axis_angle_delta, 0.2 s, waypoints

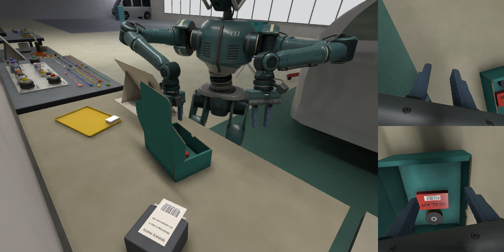R 467 -101 132, 5 6 -100, -90 43 -2, 74. L 482 244 203, 20 12 -97, 46 -89 -1, 32. Base. Camera 1157 215 554, -81 -28 -51, -35 94 3

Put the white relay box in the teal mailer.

right position: -2.5 -4.5 0.7; rotation: -0.60 0.33 0.73 3.4
left position: 0.0 0.0 0.0
base: 0.0 0.0 0.0
